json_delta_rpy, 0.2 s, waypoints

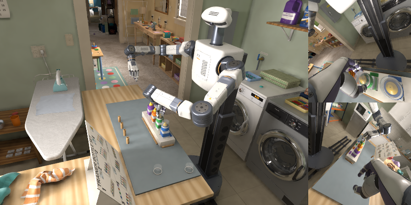R 450 -387 227, 0 1 -100, 0 100 1, 16, tips 15 25 124, 15 69 126, 6 43 74, -10 40 66, -22 39 59. L 410 42 158, 0 1 -100, 76 64 1, 37, tips 15 -19 124, 25 -71 125, 5 -71 125, -10 -43 56, -22 -42 51. Base. Camera 849 1027 866, -32 -80 -50, -94 35 4

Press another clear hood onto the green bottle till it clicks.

{"right": {"position": {"x": 0.2, "y": 0.0, "z": -0.2}, "thumb": {"thumb_x": 0.1, "thumb_y": -0.1, "thumb_z": 0.0}, "index": {"index_x": -0.1, "index_y": -0.4, "index_z": -0.1}, "middle": {"middle_x": -0.1, "middle_y": 0.1, "middle_z": -0.2}, "ring": {"ring_x": 0.0, "ring_y": 0.0, "ring_z": 0.1}, "little": {"little_x": 0.3, "little_y": 0.3, "little_z": -0.8}}, "left": {"position": {"x": 0.7, "y": -0.8, "z": -6.0}, "rotation": {"roll": -0.1, "pitch": 0.0, "yaw": 0.0}, "grip": 0.23, "thumb": {"thumb_x": 3.7, "thumb_y": -37.4, "thumb_z": -12.8}, "index": {"index_x": -2.9, "index_y": 19.3, "index_z": -5.3}, "middle": {"middle_x": -0.1, "middle_y": 18.2, "middle_z": -6.7}, "ring": {"ring_x": -0.1, "ring_y": -0.3, "ring_z": -0.2}, "little": {"little_x": 0.4, "little_y": 0.0, "little_z": 0.1}}}
